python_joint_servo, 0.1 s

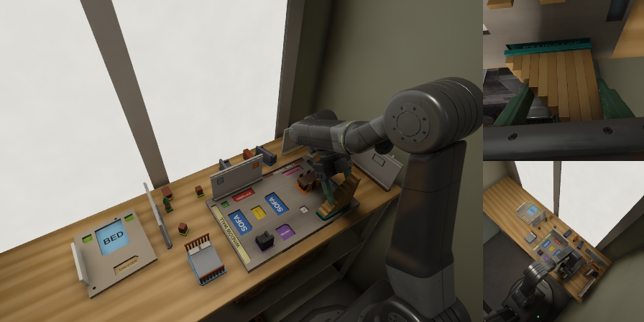R joints 8 33 88 -4 96 -5, 390 -127 89, -61 3 -80, -4 -100 0, 76. Torso joints 325. Base. Camera 130 400 731, 60 -38 -70, -55 -84 -2
arm.servo_j([0.142, 0.581, 1.535, -0.061, 1.674, -0.086])
arm.gripper.move(0.076)
torso.move(0.325)
base.move(0.000, 0.000, 0.000)

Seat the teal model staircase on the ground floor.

arm.servo_j([0.142, 0.586, 1.535, -0.061, 1.669, -0.086])
arm.gripper.move(0.066)
